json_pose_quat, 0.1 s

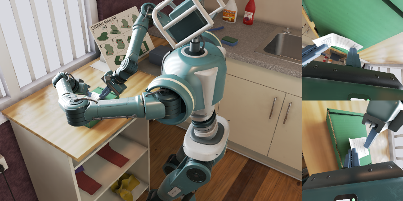R 445 43 995, 60 24 -76, 80 -14 58, 0. L 525 39 981, -11 -67 -73, 99 1 -16, 0. Base. Camera -248 1047 1832, 33 -74 -59, -92 -40 -1
{"right": {"position": [0.445, 0.043, 0.995], "rotation": [0.125, 0.685, 0.642, 0.321], "gripper": 0.000}, "left": {"position": [0.525, 0.039, 0.981], "rotation": [0.202, 0.635, 0.680, -0.305], "gripper": 0.000}, "base": [0.000, 0.000, 0.000]}

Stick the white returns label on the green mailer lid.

{"right": {"rotation": [0.123, 0.685, 0.643, 0.319]}, "left": {"position": [0.525, 0.039, 0.973], "rotation": [0.197, 0.635, 0.683, -0.304]}}
